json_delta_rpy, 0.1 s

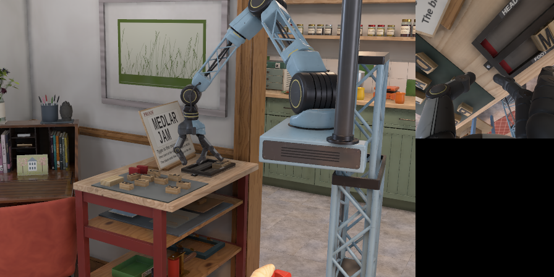R 608 -281 68, -1 -1 -100, -83 -55 2, 38, tips 0 -32 176, 30 120 162, 0 29 178, -30 119 162. Base. Camera -229 1670 616, 36 -91 -21, -93 -37 1

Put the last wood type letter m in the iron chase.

{"arm": {"position": {"x": 11.3, "y": 26.7, "z": 0.1}, "rotation": {"roll": -0.1, "pitch": 0.0, "yaw": 7.3}, "grip": 0.23, "middle": {"middle_x": 0.0, "middle_y": -1.2, "middle_z": -0.2}}}
